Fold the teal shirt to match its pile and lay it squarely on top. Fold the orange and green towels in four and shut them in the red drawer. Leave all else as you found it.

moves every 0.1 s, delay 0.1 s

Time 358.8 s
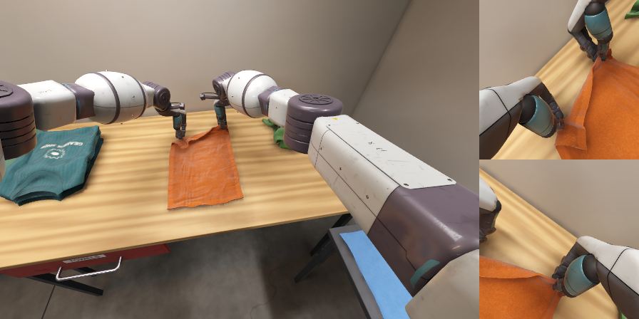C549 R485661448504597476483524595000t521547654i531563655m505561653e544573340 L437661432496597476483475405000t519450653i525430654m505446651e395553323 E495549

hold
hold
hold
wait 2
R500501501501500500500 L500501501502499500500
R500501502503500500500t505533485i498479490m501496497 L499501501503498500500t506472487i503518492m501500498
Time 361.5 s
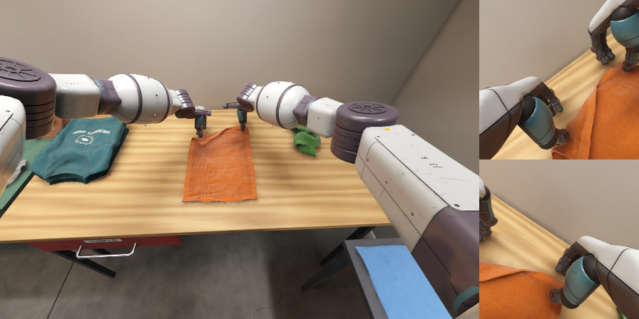C549 R503663452500600499495501600040t522528653i530588654m506588654e567574334 L452663440499600500494500400040t521473653i530412654m505412655e397550329 E500549

R502478503501500500500 L503487487507492499500
R502476500 L504489483509491500500
R503477495 L505493482508492500500
R503479489 L505498482506494500500
R505483481e528486498 L504502483505495501500
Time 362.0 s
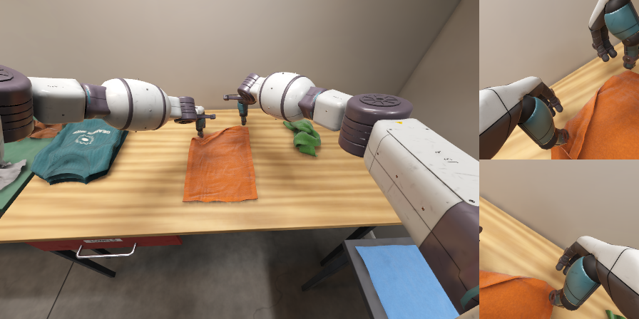C549 R503652452500600500495500600048t521524653i530592654m506592654e572569335 L454657434500599512508512401040t521473653i530412654m505412655e389549325 E500549

R505485475e531486496 L504502486505496501500
R505489473e529490495 L502504491503497500500
R504493473 L500507496502498500500
R502497473 L499511500e504505502
R502499473 L499513502
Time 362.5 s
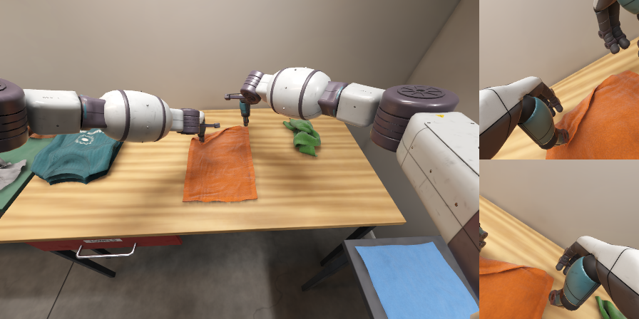C549 R506645439500600501495499600048t521524653i530592654m506592654e587564333 L455659428498598520514520403040t521473653i530412654m505412655e385553323 E500549

R502499473 L499510504
R503500472 L497506505
R503500472e518497494 L496502509
R503500473e517496494 L494500513
R503501473e516498493 L492500517
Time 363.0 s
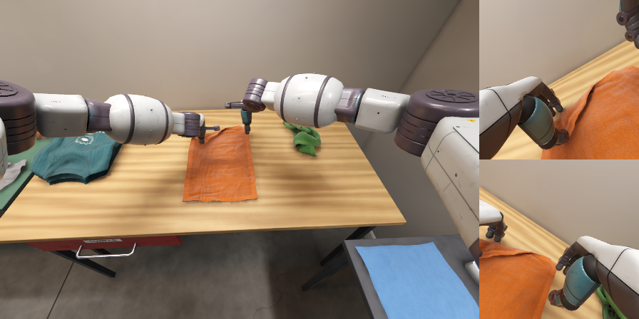C549 R507644424500600501495499600048t521524653i530592654m506592654e598563329 L454663430498598520514520403040t521473653i530412654m505412655e388555324 E500549

R503501473e515500493 L491500520t500499500
R502501473e514500493 L492500522
R502502472e514500493 L491501521
R502500473 L491499521
R502499473 L491500519
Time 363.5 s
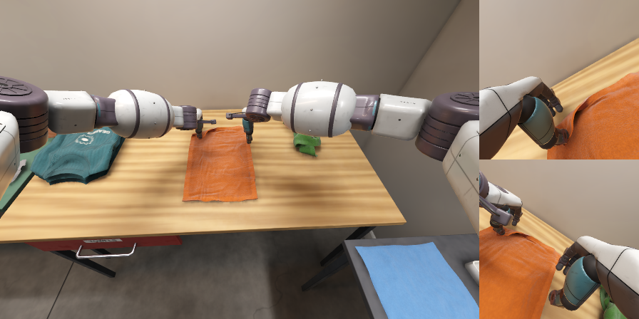C549 R508645410500600501495499600048t521524653i530592654m506592654e607563324 L449663441498598519514519403040t521472653i530412654m505412655e392556326 E500549

R502501473 L492500518
R502501473e511500494 L492500519
R502501473e510499494 L492499519
R501502473e509500494 L492500518
R501502473e509501494 L492499517
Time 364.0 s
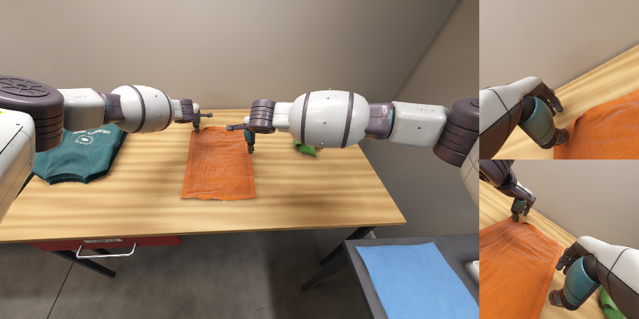C549 R510645395500600501495499600048t521524653i530592654m506592654e614563320 L445663451498598519514519403040t521472653i530412654m505412655e397558328 E500549

R501502473e509502494 L493501516
R501502473e508503494 L494500514
R501502473e507503494 L494497513
R500503473e506503495 L496494510
R499503472e506503495 L496491508
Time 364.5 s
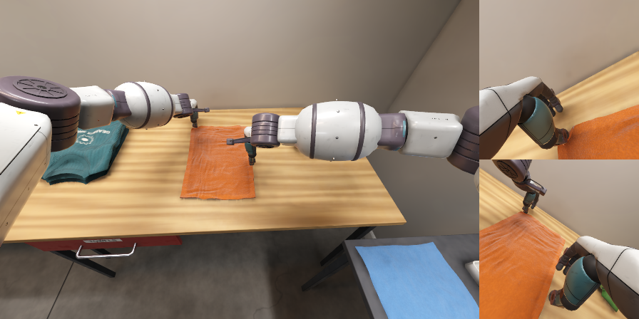C549 R510646380500600501495499600048t521524653i530592654m506592654e619564317 L442663459498598520514520403040t521472653i530412654m505412655e403559330 E500549

R499503473e505504495 L497485507
R500502474e505503496 L497480506
R500503478 L498483504
R500502484 L499488502e500490501
R499500493 L500492502e501492501
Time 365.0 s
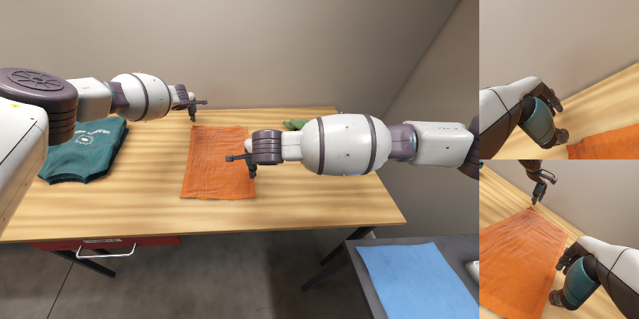C549 R510647366500600500495500600048t521524653i530592654m506592654e622566314 L440655463498598520514520403040t521472653i530412654m505412655e403556331 E500549

R500500498
hold
hold
hold
hold
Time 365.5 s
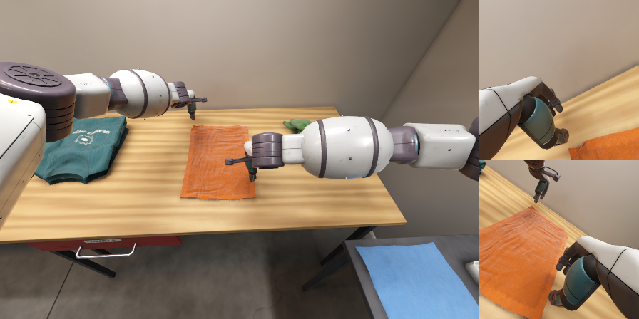C549 R510647364500600500495500600048t521524653i530592654m506592654e623566314 L440653463498598520514520403040t521472653i530412654m505412655e403554331 E500549

R500501499 L500501499
hold
hold
hold
R499500508i500499500 L501499499499501500500t500504500i500497500m500496500
R498500517 L502498498
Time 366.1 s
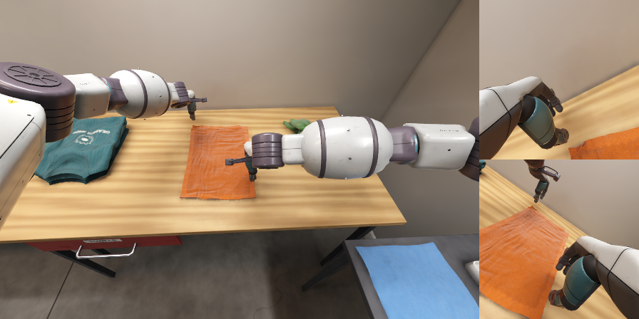C549 R510647364500600500495500600048t521524653i530592654m506592654e623567314 L440653463498598520514520403040t521472653i530412654m505412655e403554331 E500549

R496499528 L503497498498501500500
R495499536e487496510 L504498497498502500500
R495499539t500501500e485494511 L504498497498502500500
R496500539e485496511 L503499495498502500500
R496500539e485498510 L504498494497502500500
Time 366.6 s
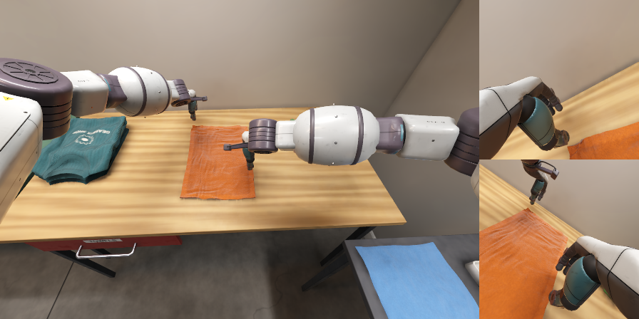C549 R508647379500600499495501600048t521524653i530591654m506592654e617565318 L441652461498598517512517402047t521476653i530409654m505408655e403552331 E500549

R497500539e484499510 L503499493497502500500
R496498539501501500500e483498510 L504497494498502499500
R497499538e483499510 L502499493498502499500
R497500538e483500510 L502500493498503500500
R497499539e482500509 L502499492497503500500
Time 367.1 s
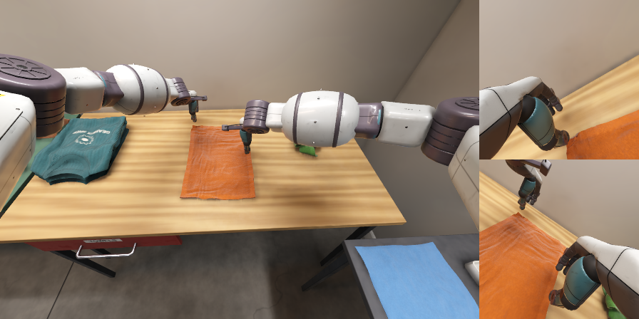C549 R506647400501600499496501600047t521524653i530591654m506592654e608564324 L443652458499599513508513401047t521476653i530409654m505408655e401550331 E500549

R497499538e481500509 L502500491497502500500
R497499539e479500509 L501499491497501500500
R498502541e477501510 L501502488497501500500
R498504544e473502511 L501501488496500500500
R498506545e470504510 L501503486496500499500
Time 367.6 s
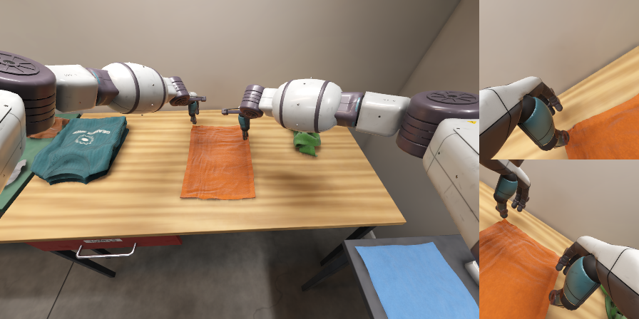C549 R505647422500600499496501600047t521524653i530591654m506592654e597564329 L444651453499600509504509400047t521476653i530409654m505408655e398548330 E500549

R498508544e468506509 L501504485496500499500
R499510538 L499505486496500500500
R499514530 L500508488495500500500
R500520520 L501514493
R500527511 L501521496
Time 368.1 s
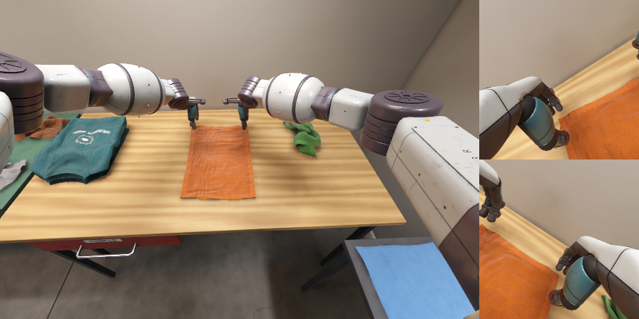C549 R504652443500600499496501600047t521524653i530591654m506592654e581567334 L444654445500600501505501400047t521476653i530409654m505408655e395546328 E500549

R500530504 L501524498499500500500
R500524502e492510499 L500520500e507511502
R500513501 L500511500e505504502
hold
hold
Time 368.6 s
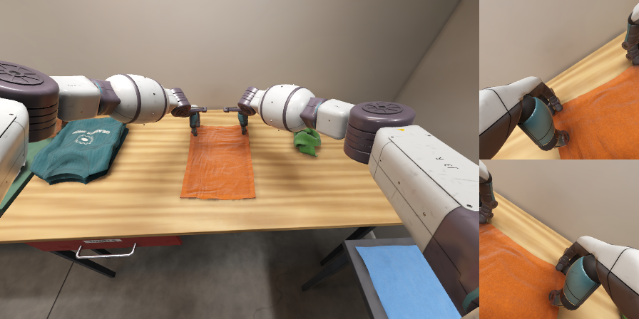C549 R504664446500600500496500600047t521524653i530591654m506592654e574573333 L444664444500600499505499400047t521476653i530409654m505408655e398552329 E500549

R500500499 L500500500
hold
hold
R498501498 L500501501
R496502494 L500503501
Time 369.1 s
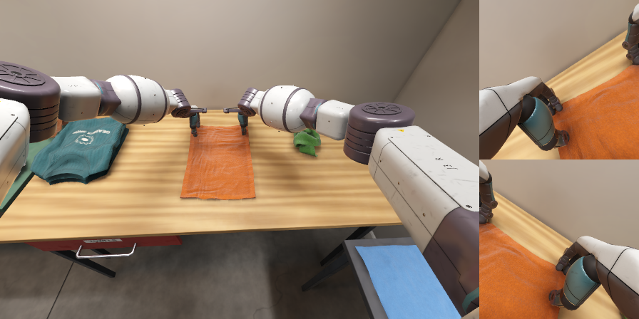C549 R504664446500600500496500600047t521524653i530591654m506592654e574574333 L444664444500600499505499400047t521476653i530409654m505408655e398552329 E500549

R496502494
hold
hold
hold
R500501499
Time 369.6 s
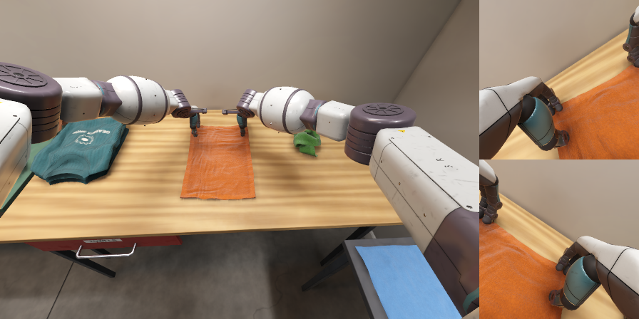C549 R503665444500600500496500600047t521524653i530591654m506592654e575574333 L444665444500600500505500400047t521476653i530409654m505408655e398553329 E500549

R500502499 L500502500
R500503500 L500502500
R500503500 L500503500
R500503500 L500503500
R500504500 L500504500i499499500
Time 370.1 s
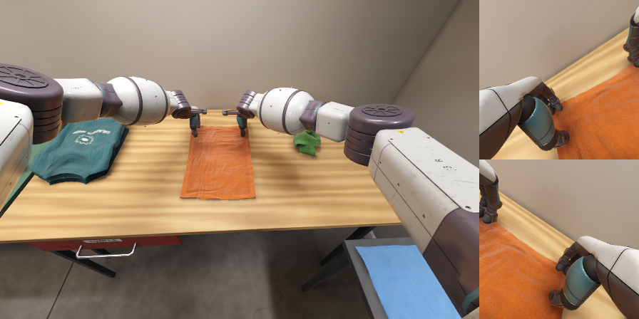C549 R503666444500600500496500600047t521524653i530591654m506592654e574575333 L444666444500600500505500400047t521476653i530409654m505408654e398553329 E500549

R500504500 L500504500m501500500
R500504500
Li500499501
Rt500499500
hold
Lt500499500i500501500
Rt500503500i500496500m500496500 Lt500496500i500504500m500504500
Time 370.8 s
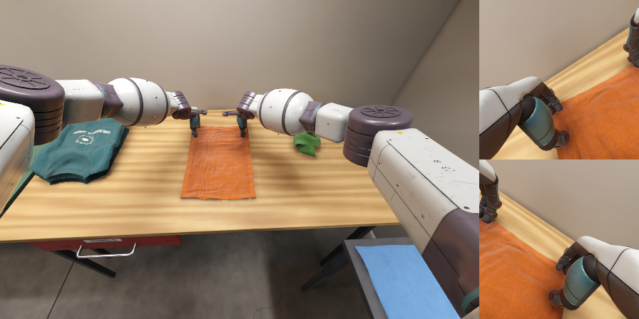C549 R503666444500600500496500600047t521525653i530591654m506592654e574575333 L444666445500600500505500400047t521476653i530409655m506408654e398554330 E500549

Rt500504500m500495500 Lt500495500i500506500
Ri500496500 Lm500504500
R500503501t500504500i500495500m500496500 Lt500496500i500507499m500504500
Rt500504500m500496500 Lt500496500i500507500m500504501
Ri500495500m500496500 L500503500t500496500m500504501
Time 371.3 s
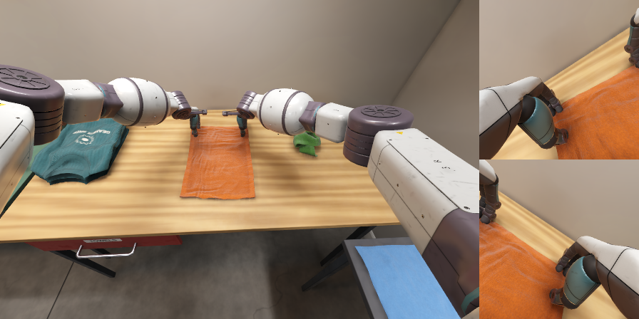C549 R502666444500600500496500600039t521528653i530587655m506587654e574575333 L444666445500600500505500400037t521472653i530415655m506413654e398554330 E500549

Rt500504500i500495500m500496500 Lt500495500i500505500m500504500
Rt500504500i500495500m500496500 L500504500t500495500i500507500m500505500
Rt500504500i500495500m500496500 Lt500495500m500505500
Rt500505500i500495500m500496500 Lt500495500i500506500m500505500
Rt500505500i500495500m500496501 Lt500494500i500507500m500505500
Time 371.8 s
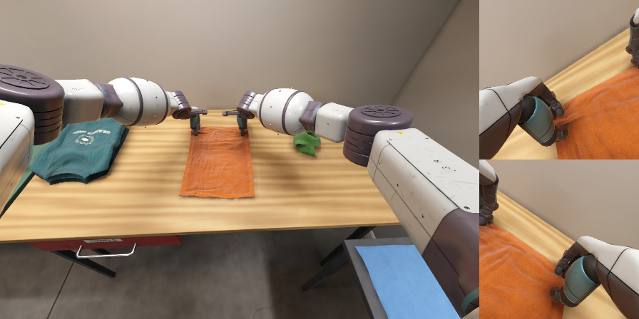C549 R502666444500600500496500600029t521531653i530580655m506580654e574575333 L445666445500600500505500400024t521466654i530423655m506420655e398554330 E500549

R500504500t500505500i500495500m500496501 Lt500494500i500507500m500505500
Rt500505500i500494500m500496500 Lt500494499i500507499m500505500
Rt500505500i500494500m500495500 Lt500494500i500508499m500505500
Rt500506500i500494500m500495500 Lt500494500i500507500m500505500
Rt500506500i500494500m500495500 Li500506500m500505500
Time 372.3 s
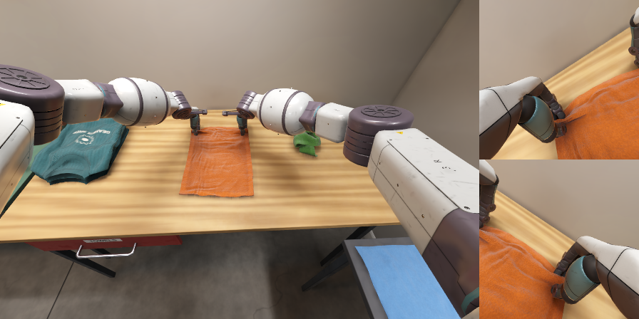C549 R502666444500600500496500600016t521537654i530573655m506574654e574575333 L445666445500600500505500400009t521459654i530432655m506428654e398554330 E500549

Rt500506500i500493500m500495500 Lt500493500i500507499m500505500
Rt500507499i500492499m500495500 Lt500492499m500505500
Rt500503499i500497499m500495500 Lt500497499m500505500
Rm500495500 Li500504499m500506500
Rm500495500 Lm500506500
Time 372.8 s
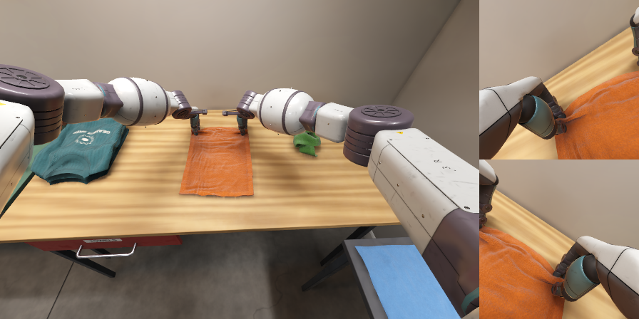C549 R502666444500600500496500600009t521539654i530570656m506567655e574575333 L445666445500600500505500400003t521458655i530435656m506433655e398554330 E500549

Rm500494500 Lt500492498i499505498m500501499
R500504500t502514496i500490496m500497498 Lt502476492i499514494m500505496
Rt503528491i499481493m501494496 Lt504463486i498523490m501509494
Rt505541483i499473488m501490493 Lt505457481i498529486m501513493
Rt506539483i498475489
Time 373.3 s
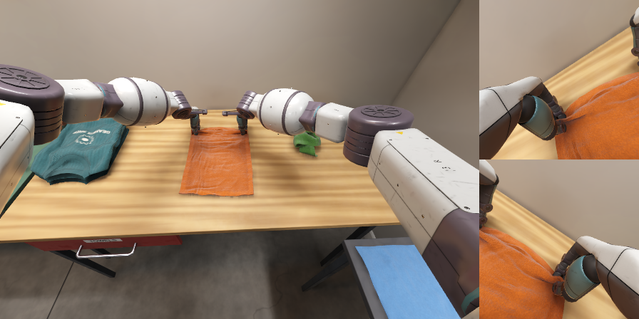C549 R502666444500600500496500600001t520542653i530564654m506563654e574575333 L445666444500600500505500400000t521457654i531436655m506435654e398554330 E500549

R500504501t506539483
Ri499476488m502489494 Lt505458481
Rt506540483m502488494
L499505501
R500505501
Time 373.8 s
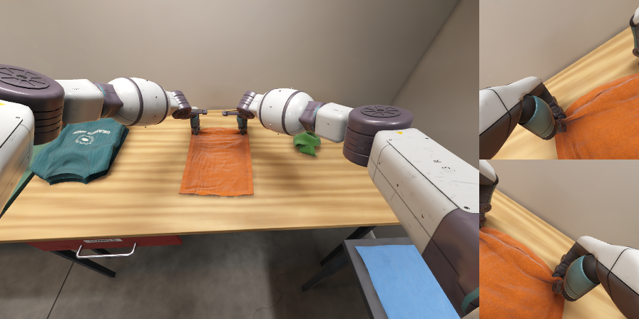C549 R502666444500600500496500600000t520543653i531563654m506563654e574575333 L445666445500600500505500400000t521456654i530436655m506436654e398554330 E500549

Ri497476488 Lt505458481
hold
hold
Rt506540482
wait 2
R500499500 L499500500501500500500
R500493499501499500500 L500494499
R500485497503499500500 L500485497502500501500
R501478495504500500500 L500477495504500501500
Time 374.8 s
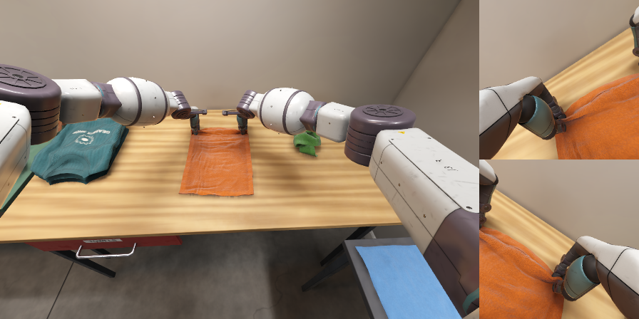C549 R502665443500600501496499600000t520543653i531563654m506563654e576575333 L445665444500600501505501400000t521456654i530436655m506436654e397553329 E500549

R500475492504500501500 L500476492504500500500
R500478490503500501500e517488498 L500479490503500500500e485484493
R500480488503500500500m501487493 L500481488503500500500e484484492
R500481487503500500500 L501480487503501500500e482485491
R500482484503500500500i497475488 L500482484503500500500e481488489
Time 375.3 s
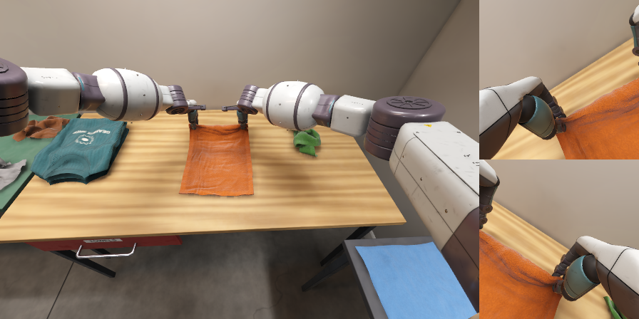C549 R503653440500600508496492600000t520543653i531563654m505563654e585569332 L445653440499600508505508400000t521456654i530436655m506436654e389545325 E500549

R501482482502500500500 L500481482503500500500
R501482480503499500500 L501482480503500500500
R501487479503500500500t506541482 L501486479502500500500
R501490479502500501500 L501490480502500500500
R500491481502500501500e515496495 L500491481503500500500
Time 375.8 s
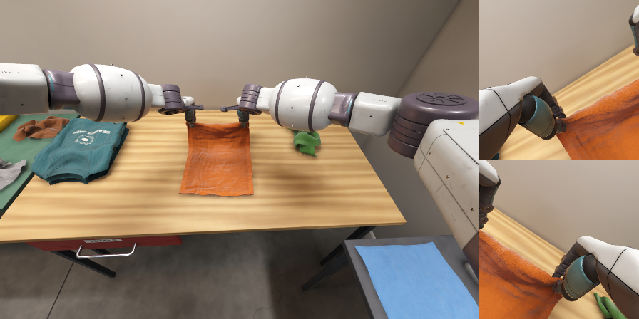C549 R503643430500599514495486599000t520543653i530563655m504563654e596565329 L445643431499599514505514401000t521456654i530436655m506436654e378540319 E500549

R501493479502500500500i498474487e514496495 L500494479503500500500e485497488
R500493477503500500500m503487493e514498494 L501494477503500500500e485496489
R501492476503500500500e515499493 L501493476502500500500
R501495475502500500500e513500493 L501494475502500500500
R501495475502500500500t506541482e513500493 L501494475503500500500
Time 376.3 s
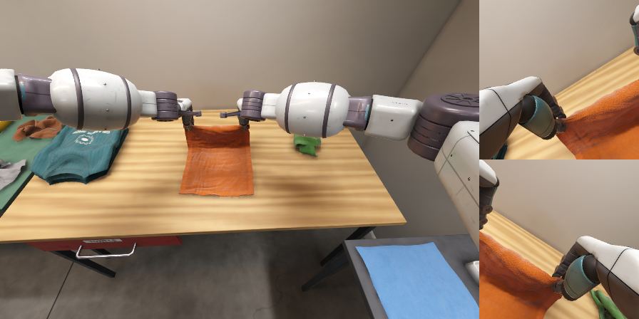C549 R503638419499598520495480598000t520543653i530563655m509563655e604564326 L445638419499598519505519402000t521456654i530436655m506436654e370538312 E500549

R500496475503500500500e513501493 L501496475503500500500
R501499474503500500500m497486493e512503493 L501498474502501500500
R501497475502500500500 L500496475502500500500
R501498475502500500500 L501497475503500500500
R501501474502500500500 L501501475503500501500
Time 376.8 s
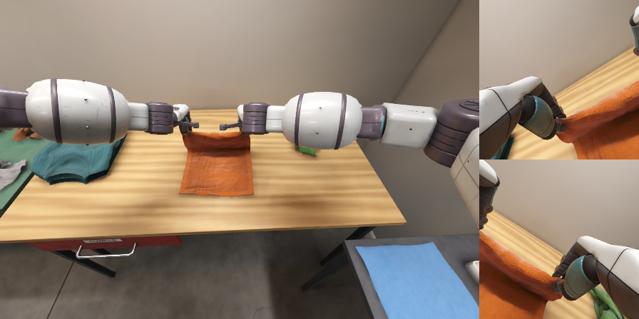C549 R504635405498597525496475597000t520543654i530563655m505563655e611565322 L446635406499597525504525403000t521456654i530436655m506436654e362539305 E500549

R500502475503500500500e508505494 L501503476503500501500
R501502476503500500500t507542482e507503495 L501503476503500500500
R501507475503500499500e507507494 L501506475502500500500
R501509474503500500500e506510494 L500509474502500500500
R500509475503500500500i498473487m503486493e506510493 L501510475503500500500e493509491
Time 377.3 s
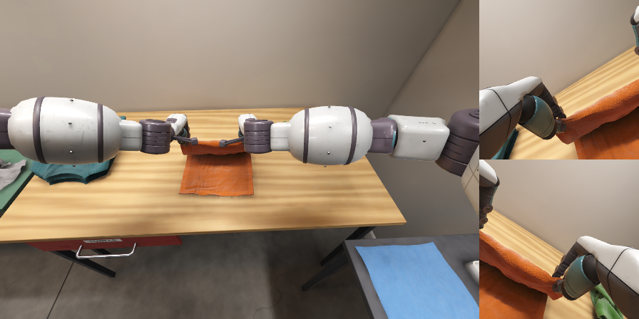C549 R504637392499595530495470595000t520543654i530563655m504562655e616568318 L446636393498595530504530405000t521456654i530436655m506436654e356543299 E500549

R501511475503500500500e505511493 L500512475503500500500e494510492
R501512476503500500500t507542481e504512493 L501511477503500500500e495510493
R501516477503500500500e503514494 L501515477503500500500e495513494
R500514481503500500500i498473487e502513495 L501514480503500500500e496513494
R501515482503500500500e501513494 L500515482503500501500e498513495
